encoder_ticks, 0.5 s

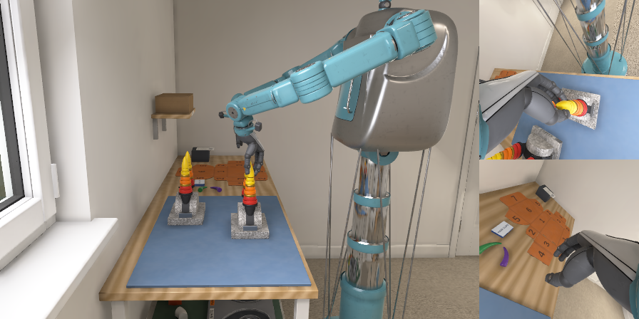R joints 55 42 -77 69 39 -93 128, 471 -429 241, 0 0 -100, -10 -99 0, 40, tips 15 19 125, 24 74 126, 6 74 126. L joints 65 10 -89 58 92 -70 -84, 442 45 238, 17 21 -96, 60 75 27, 18, tips 15 -29 124, 24 -62 126, 7 -62 125. Torso joints 554. Base. Camera 514 1286 573, -3 -97 -23, -100 2 1
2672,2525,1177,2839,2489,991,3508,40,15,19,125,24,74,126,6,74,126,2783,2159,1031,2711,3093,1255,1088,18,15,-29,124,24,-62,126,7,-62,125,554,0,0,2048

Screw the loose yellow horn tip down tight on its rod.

2672,2525,1177,2838,2489,992,3508,40,15,19,125,24,74,126,6,74,126,2823,2048,940,2598,3082,1069,425,3,17,-44,120,23,-54,124,6,-55,122,555,0,0,2048
